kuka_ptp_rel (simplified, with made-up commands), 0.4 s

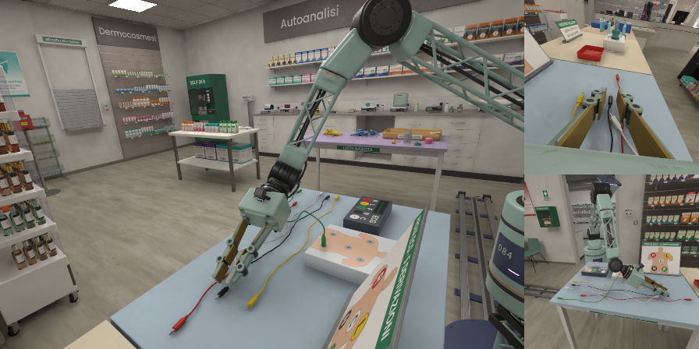R joints 3 54 99 101 53 30, 985 219 42, 45 76 -47, 86 -50 0, 28. Torso joints 89. Camera 849 729 451, 7 -95 -30, -100 -5 -6

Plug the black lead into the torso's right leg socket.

PTP_REL {A1 -0.07, A2 1.12, A3 -0.32, A4 0.66, A5 0.14, A6 -0.98}
